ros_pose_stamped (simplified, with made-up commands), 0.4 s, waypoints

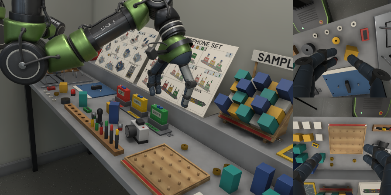R 328 -398 272, 0 0 -100, -10 99 0, 83, tips 0 -50 145, 12 50 147, -12 50 147. L 319 417 115, -2 -8 -100, 36 93 -8, 20, tips 0 19 145, 12 -19 147, -12 -18 147. Base. Camera -110 -848 501, 59 73 -36, 79 -60 8
right_pose: {position: {x: 0.3283, y: -0.3979, z: 0.2723}, orientation: {x: 0.052, y: -0.999, z: 0.001, w: 0.000}}
right_gripper: {position: 0.0829}
right_thumb: {thumb_x: 0.0000, thumb_y: -0.0502, thumb_z: 0.1454}
right_index: {index_x: 0.0115, index_y: 0.0498, index_z: 0.1467}
right_middle: {middle_x: -0.0115, middle_y: 0.0497, middle_z: 0.1467}
left_pose: {position: {x: 0.3190, y: 0.4173, z: 0.1155}, orientation: {x: -0.184, y: -0.982, z: 0.041, w: 0.004}}
left_gripper: {position: 0.0203}
left_thumb: {thumb_x: 0.0000, thumb_y: 0.0192, thumb_z: 0.1453}
left_index: {index_x: 0.0115, index_y: -0.0185, index_z: 0.1469}
left_middle: {middle_x: -0.0115, middle_y: -0.0180, middle_z: 0.1468}
base: {forward: 0.0000, left: 0.0000, turn_left: 0.000}

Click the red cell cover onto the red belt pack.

right_pose: {position: {x: 0.3286, y: -0.3974, z: 0.2724}, orientation: {x: 0.052, y: -0.999, z: 0.001, w: 0.000}}
right_gripper: {position: 0.0833}
right_thumb: {thumb_x: 0.0000, thumb_y: -0.0499, thumb_z: 0.1454}
right_index: {index_x: 0.0115, index_y: 0.0501, index_z: 0.1467}
right_middle: {middle_x: -0.0115, middle_y: 0.0501, middle_z: 0.1467}
left_pose: {position: {x: 0.2998, y: 0.4664, z: 0.0570}, orientation: {x: -0.154, y: -0.987, z: 0.036, w: 0.006}}
left_gripper: {position: 0.0205}
left_thumb: {thumb_x: 0.0000, thumb_y: 0.0196, thumb_z: 0.1454}
left_index: {index_x: 0.0115, index_y: -0.0186, index_z: 0.1468}
left_middle: {middle_x: -0.0115, middle_y: -0.0185, middle_z: 0.1469}
